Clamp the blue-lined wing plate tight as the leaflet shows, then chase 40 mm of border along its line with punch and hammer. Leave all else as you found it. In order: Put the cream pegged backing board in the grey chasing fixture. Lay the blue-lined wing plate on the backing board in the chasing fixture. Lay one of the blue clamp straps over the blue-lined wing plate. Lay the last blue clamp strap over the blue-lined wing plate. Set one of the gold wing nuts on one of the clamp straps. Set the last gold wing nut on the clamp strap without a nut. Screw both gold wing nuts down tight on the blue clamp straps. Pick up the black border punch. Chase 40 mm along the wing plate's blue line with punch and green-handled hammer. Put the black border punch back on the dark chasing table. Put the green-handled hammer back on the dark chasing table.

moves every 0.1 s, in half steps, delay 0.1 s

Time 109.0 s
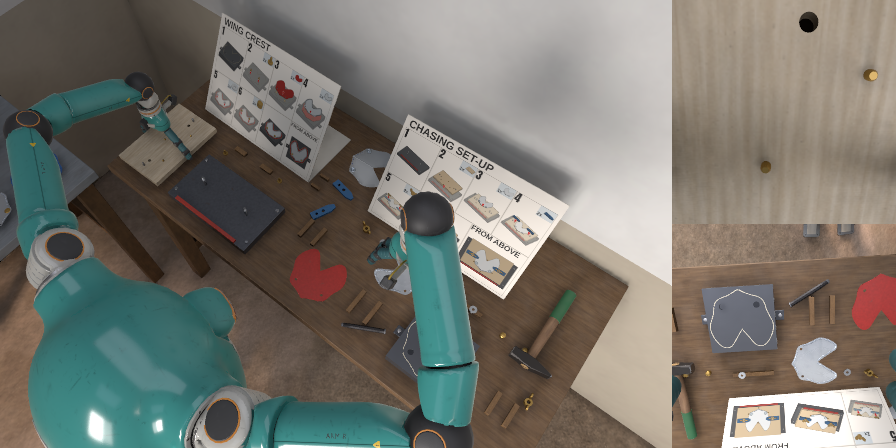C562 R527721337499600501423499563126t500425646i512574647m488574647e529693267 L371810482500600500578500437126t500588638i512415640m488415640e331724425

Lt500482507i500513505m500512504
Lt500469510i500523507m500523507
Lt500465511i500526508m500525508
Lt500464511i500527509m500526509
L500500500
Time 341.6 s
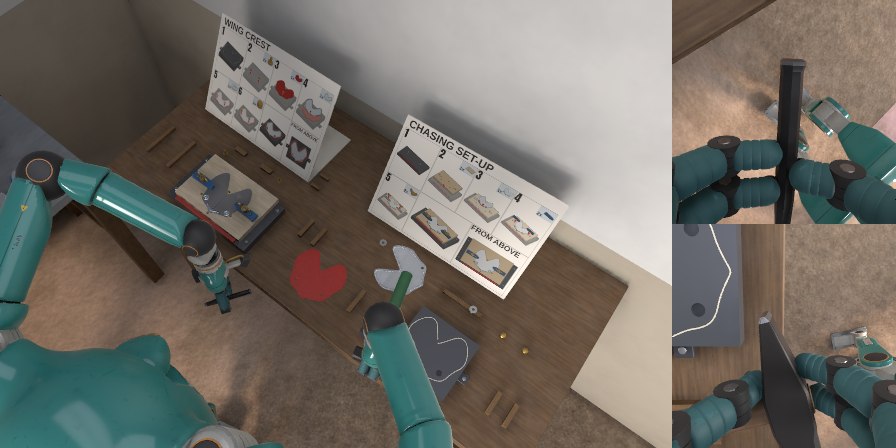C562 R518782313501600494442496419019t500482646i512514646m488521648e525703246 L433791354506598480528479406004t500512629i512491630m488491630e360704384

B521463469
B521463469
B522463469
Rt500533481m500471486 B521464469
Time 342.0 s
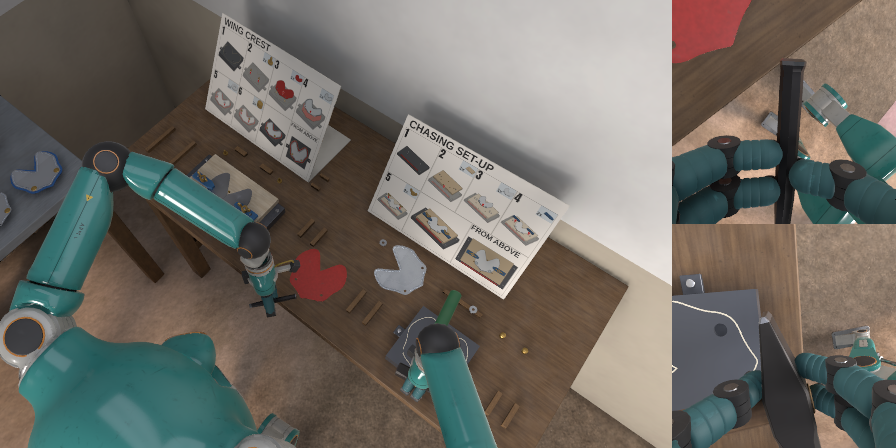C562 R540782302501600494434496425019t500482646i512514646m488521648e541703235 L459791351504598480519479404004t500512629i512491630m488491630e390704388

B520465470
B519467472
B518470475
B516473477
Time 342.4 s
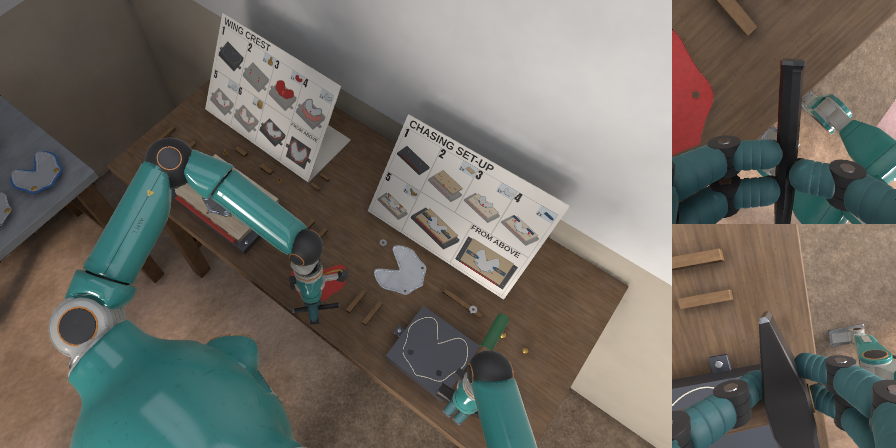C562 R560782291500600494428496431019t500482646i512514646m488521648e554703223 L483791346502598480510479403004t500512629i512491630m488491630e418704389

B514476480
B511480483
B509485487
B507489490
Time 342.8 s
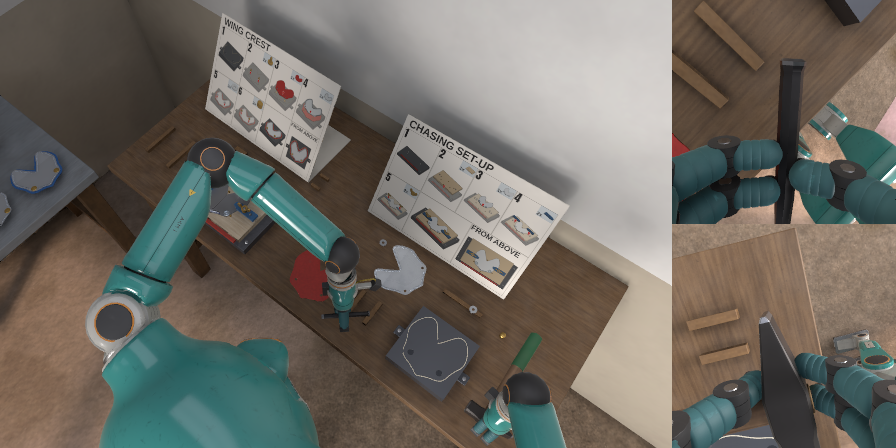C562 R572782282500600494424496435019t500482646i512514646m488521648e563703214 L499791342500598479505479402004t500512629i512491630m488491630e438704389

B504493494
hold
hold
hold
